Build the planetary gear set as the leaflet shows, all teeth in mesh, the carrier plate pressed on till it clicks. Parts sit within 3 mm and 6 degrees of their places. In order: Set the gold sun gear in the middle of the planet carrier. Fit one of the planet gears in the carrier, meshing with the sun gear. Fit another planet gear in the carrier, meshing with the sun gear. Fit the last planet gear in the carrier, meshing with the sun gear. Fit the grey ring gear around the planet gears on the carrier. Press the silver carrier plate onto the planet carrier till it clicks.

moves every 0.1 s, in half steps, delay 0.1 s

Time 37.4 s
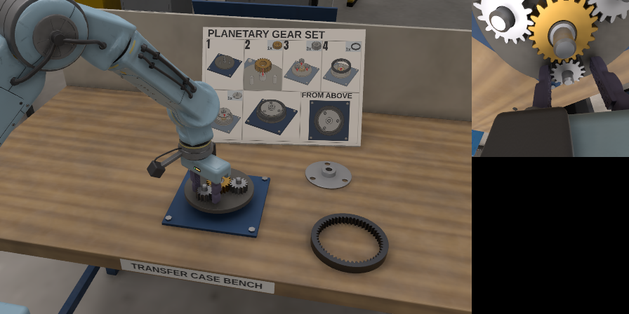C534 R482650439500600500576500435047e439545394

R500464500500500500477
R513438497
R533428492
R565452483
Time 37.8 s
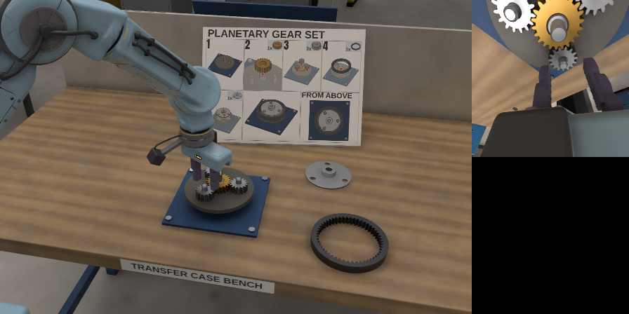C534 R485638439500600500576500435026e437541391

R592484477
R608504474500498500500
R607508471
R607510471
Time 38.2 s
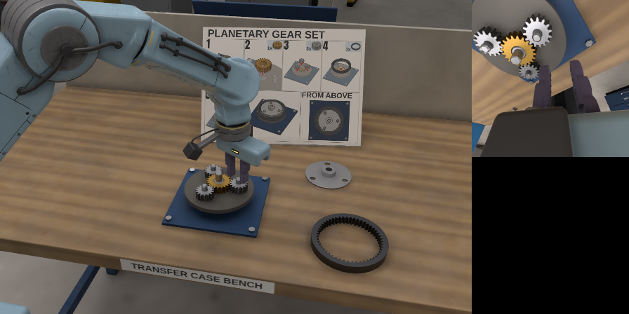C534 R503636434500600500577500436024e444547389

R608514472
R606520473
R600526475500498500500
R595536477
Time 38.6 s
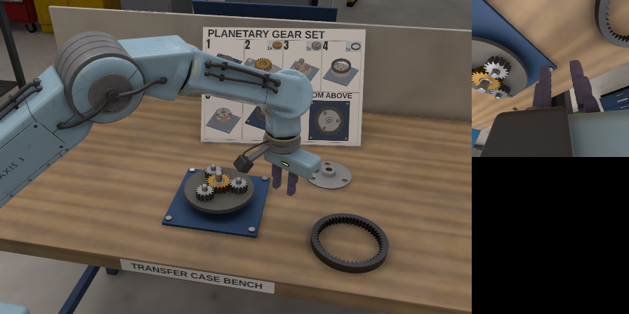C534 R529641427499600500577500436024e461566388

R585542478
R562538484
R539532490501500498500
R518518496
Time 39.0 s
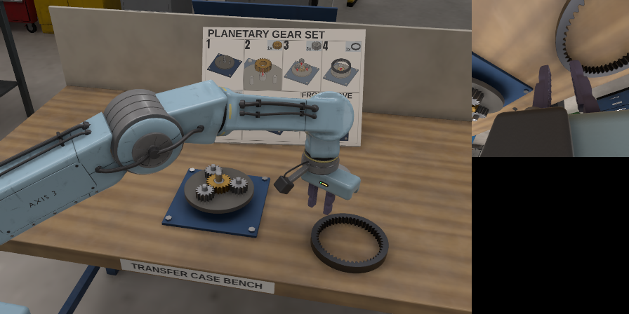C534 R542648424499600500577501436024e469582389

hold
hold
hold
hold
R497518501
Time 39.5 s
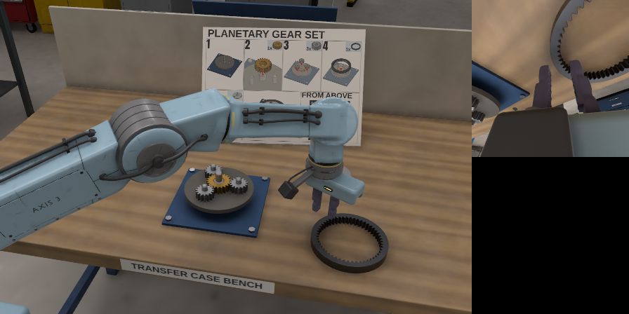C534 R543649424500600500577500436024e471586389

R497538501500502500500
R498548499
R500544500
R500532500
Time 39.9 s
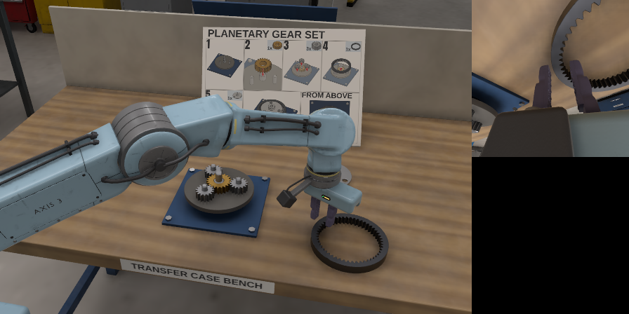C534 R543656424500600500577500436024e471588389

R500520500
R500510500
hold
hold
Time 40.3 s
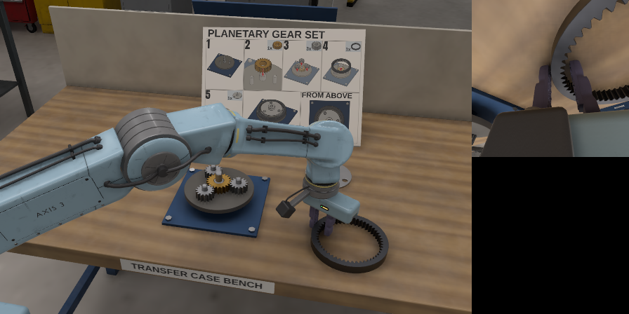C534 R543661424500600500577500436023e472590389

R500502500500500500477
hold
hold
hold
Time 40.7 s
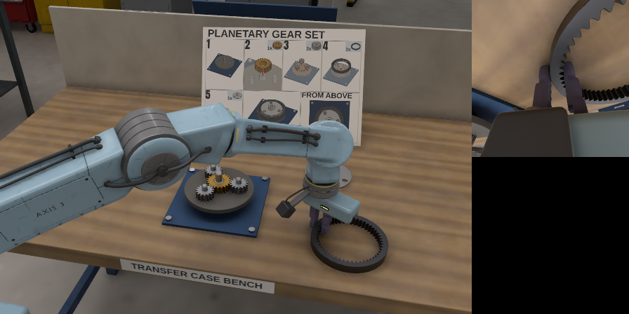C534 R543661423500600500577500436014e472590389

hold
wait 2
R500498500500502500500
R500492500500506500500
R500482500500512500500
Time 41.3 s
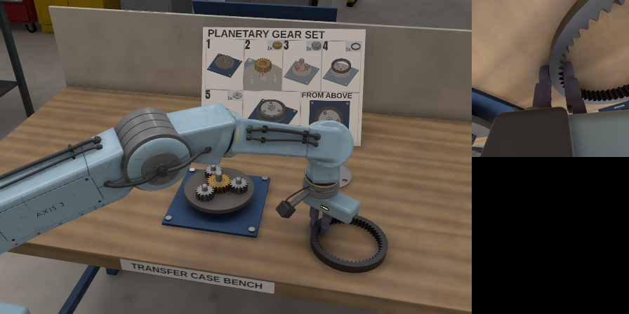C534 R543661424500600500576500435014e472589389

R500470500500518500500
R499456502499524497500
R495444504497528496500
R491440509496532498500
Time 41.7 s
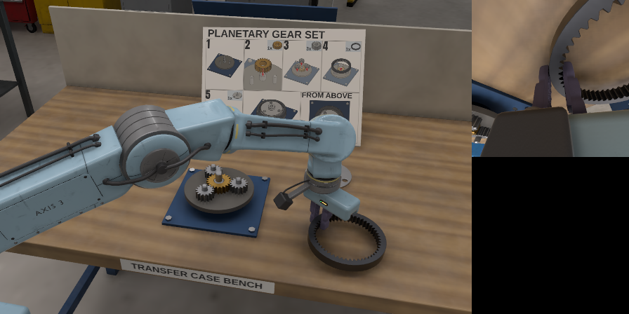C534 R543656424499600501567502426014e471587389

R487444512496534498500
R482450518496534498500
R475452523496536498500
R468458528498536499500
